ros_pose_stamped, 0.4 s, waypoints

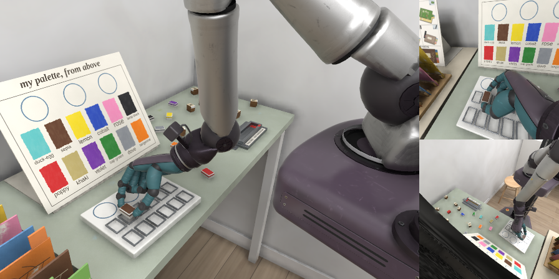R 392 263 45, -13 62 -77, 99 17 -3, 17, tips 15 25 124, 16 70 125, 6 45 63, -10 43 56, -22 42 51. Base. Camera -51 503 496, 60 -62 -50, -69 -72 6
pose: {position: {x: 0.3925, y: 0.2633, z: 0.0447}, orientation: {x: -0.612, y: -0.716, z: -0.204, w: 0.267}}
gripper: {position: 0.0171}
thumb: {thumb_x: 0.0150, thumb_y: 0.0249, thumb_z: 0.1237}
index: {index_x: 0.0158, index_y: 0.0695, index_z: 0.1247}
middle: {middle_x: 0.0063, middle_y: 0.0446, middle_z: 0.0631}
ring: {ring_x: -0.0100, ring_y: 0.0426, ring_z: 0.0559}
little: {little_x: -0.0219, little_y: 0.0418, little_z: 0.0507}
base: {forward: 0.0000, left: 0.0000, turn_left: 0.000}

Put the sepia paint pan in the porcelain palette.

pose: {position: {x: 0.3703, y: 0.2589, z: 0.0413}, orientation: {x: -0.622, y: -0.705, z: -0.167, w: 0.296}}
gripper: {position: 0.0168}
thumb: {thumb_x: 0.0152, thumb_y: 0.0256, thumb_z: 0.1237}
index: {index_x: 0.0155, index_y: 0.0686, index_z: 0.1246}
middle: {middle_x: 0.0063, middle_y: 0.0447, middle_z: 0.0632}
ring: {ring_x: -0.0102, ring_y: 0.0428, ring_z: 0.0558}
little: {little_x: -0.0215, little_y: 0.0419, little_z: 0.0505}
base: {forward: -0.0002, left: -0.0002, turn_left: 0.000}
